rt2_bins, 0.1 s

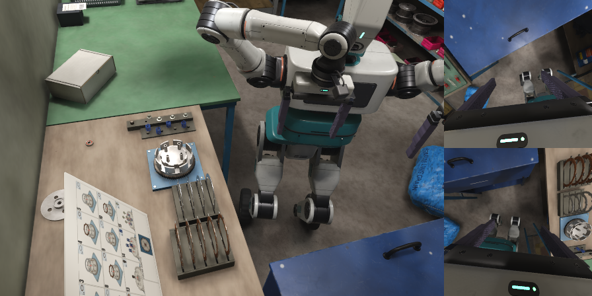R 349 -131 270, 0 0 -100, 0 -100 0, 128. L 392 202 265, 0 0 -100, 0 -100 0, 128. Base. Camera 957 -341 855, -67 -1 -74, -6 100 5

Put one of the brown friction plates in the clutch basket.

0 128 128 129 128 128 128 0 128 128 128 128 128 128 0 130 128 125
